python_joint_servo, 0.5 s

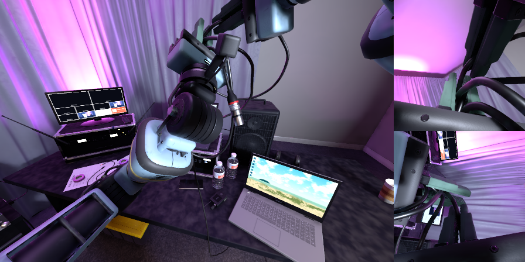R joints 123 16 -52 95 -114 68 -59, 476 62 764, 67 71 -21, 4 25 97, 6. L joints 84 11 -43 118 -43 -68 1, 490 99 759, 70 9 70, 58 -64 -50, 11. Torso joints 491. Head 14 26. Camera 138 23 696, 87 22 -44, 25 -97 0
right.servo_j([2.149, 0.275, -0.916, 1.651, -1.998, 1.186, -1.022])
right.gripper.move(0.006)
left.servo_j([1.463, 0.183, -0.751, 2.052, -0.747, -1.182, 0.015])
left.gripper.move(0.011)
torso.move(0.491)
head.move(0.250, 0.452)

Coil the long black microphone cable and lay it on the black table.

right.servo_j([2.148, 0.274, -0.918, 1.653, -2.001, 1.185, -1.018])
right.gripper.move(0.031)
left.servo_j([1.465, 0.182, -0.751, 2.051, -0.744, -1.184, 0.012])
left.gripper.move(0.000)
head.move(0.251, 0.455)
